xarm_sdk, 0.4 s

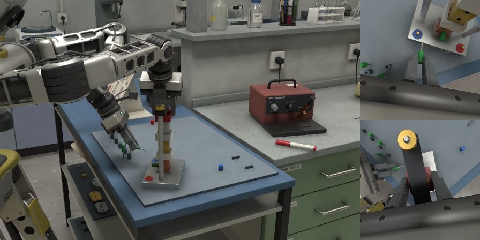R 503 62 222, 2 38 -92, 100 -5 0, 44. L 402 111 91, 52 1 -85, 3 -100 1, 10. Base. Camera 627 -1059 607, -6 94 -34, 100 7 0
right.set_servo_cartesian([503.0, 62.2, 222.1, -179.9, -22.4, 86.8])
right.set_gripper_position(338)
left.set_servo_cartesian([402.3, 111.1, 90.8, 179.5, -31.4, 1.9])
left.set_gripper_position(79)
base.move(0.0, 0.0, 0.0)

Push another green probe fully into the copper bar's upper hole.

right.set_servo_cartesian([502.8, 62.1, 216.1, -179.6, -22.0, 86.8])
right.set_gripper_position(270)
left.set_servo_cartesian([417.9, 76.7, 74.7, 178.7, -47.0, 0.1])
left.set_gripper_position(49)
base.move(0.0, -0.1, 0.0)
